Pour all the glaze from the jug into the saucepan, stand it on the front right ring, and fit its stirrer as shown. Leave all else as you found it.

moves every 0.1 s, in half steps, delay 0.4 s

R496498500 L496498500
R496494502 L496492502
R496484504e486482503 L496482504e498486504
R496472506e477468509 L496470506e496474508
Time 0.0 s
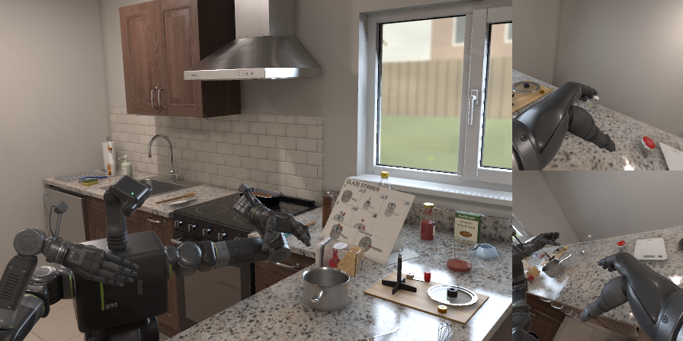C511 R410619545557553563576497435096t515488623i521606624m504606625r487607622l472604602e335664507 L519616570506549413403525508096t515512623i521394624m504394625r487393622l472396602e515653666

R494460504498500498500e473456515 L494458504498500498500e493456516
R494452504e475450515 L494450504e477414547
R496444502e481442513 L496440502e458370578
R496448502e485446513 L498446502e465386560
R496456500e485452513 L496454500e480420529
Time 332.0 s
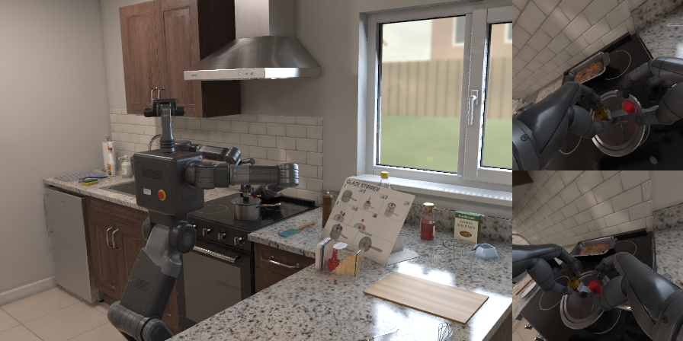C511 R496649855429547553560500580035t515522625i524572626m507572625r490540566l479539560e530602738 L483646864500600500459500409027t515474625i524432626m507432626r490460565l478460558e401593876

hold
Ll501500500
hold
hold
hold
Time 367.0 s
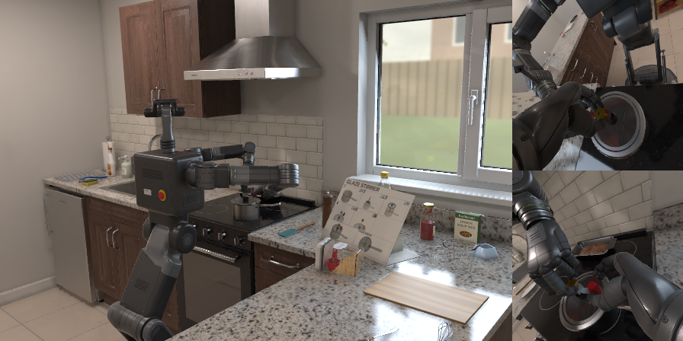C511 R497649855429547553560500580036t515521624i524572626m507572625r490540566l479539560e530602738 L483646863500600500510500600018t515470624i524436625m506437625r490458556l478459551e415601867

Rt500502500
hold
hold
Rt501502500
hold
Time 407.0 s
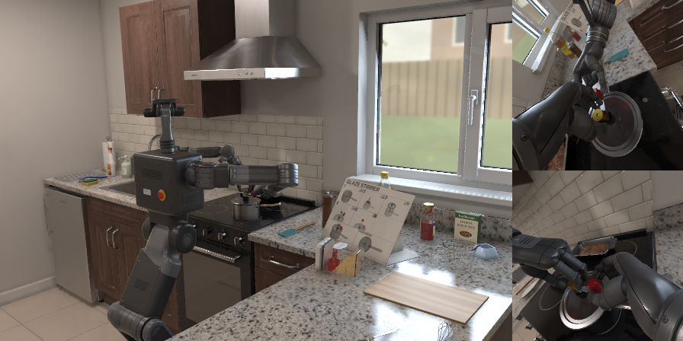C511 R496649855429547553560500580033t515524624i524572626m507572625r490540566l479539560e530602738 L482646863500600500410500543038t515480624i524428625m506426625r490460562l478460556e384600882

R511484489 L498476498r500500502
R521472481 L498458498
R529460476 L496442498r500500501l501501501
R534454472 L494434496
R540440468 L485424485500494500500e492458500
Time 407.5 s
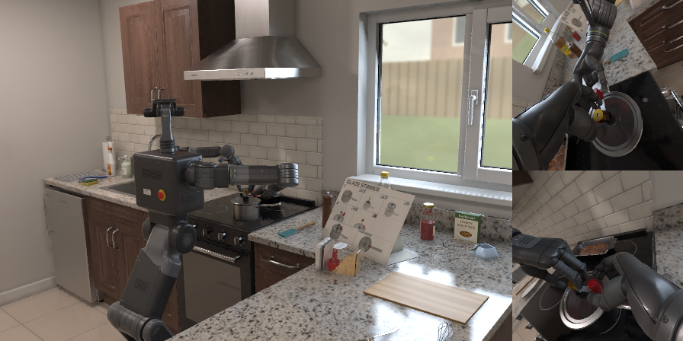C511 R497649855429547553560500580035t514522624i524572626m507572625r490540566l479539560e530602738 L482645863500600500410500543038t515480624i523427626m506427625r490460565l478460558e384600882

R540434468 L475422473500488500500e480450501
R540432468 L468424464500484500500e474450501
R536440470 L466436462500484500500e476456499
R529452476 L470450468500486500500
R521464483 L477462479500490500500
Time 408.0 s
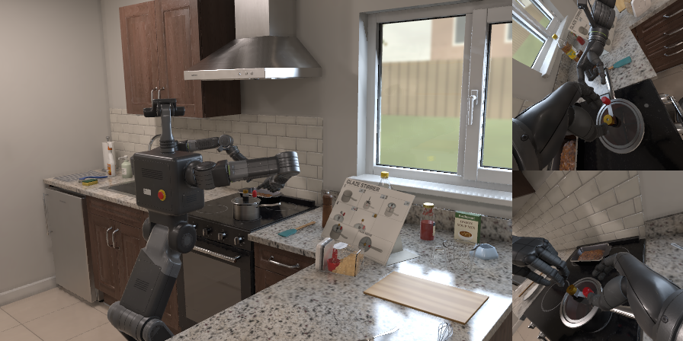C511 R506637848429547553560500580035t514522624i524572626m507572625r490540566l479539560e530589731 L481630861500600500409500541038t515480624i523427626m506427625r490460566l479461560e384593882

R510480493 L489478489500494502500
hold
L498500500
hold
hold
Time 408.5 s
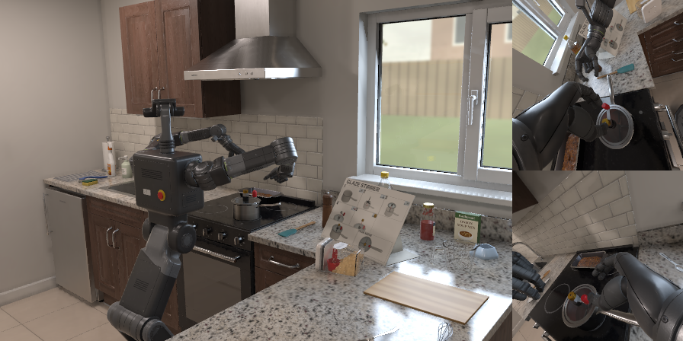C511 R514625842429547553560500580035t514522624i524572626m507572625r490540566l479539560e527575725 L474616854500600501405500530038t515480624i523427626m506427625r490460566l479461560e378583882

hold
hold
R496496498
hold
hold
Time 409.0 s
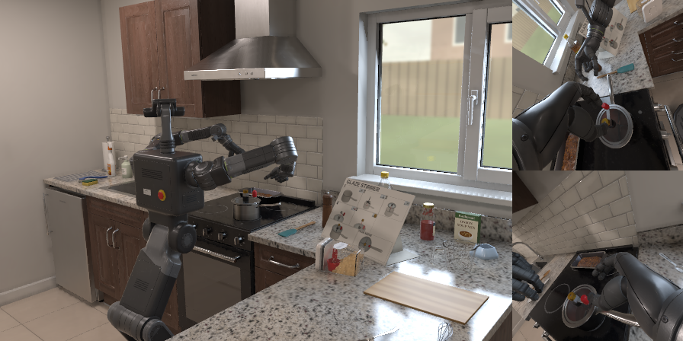C511 R514625842429547553560500580035t514522624i524572626m507572625r490540566l479539560e526574725 L474616853499600500404499530038t515480624i523427626m506427625r490460566l479461560e378582882

hold
hold
hold
hold
hold
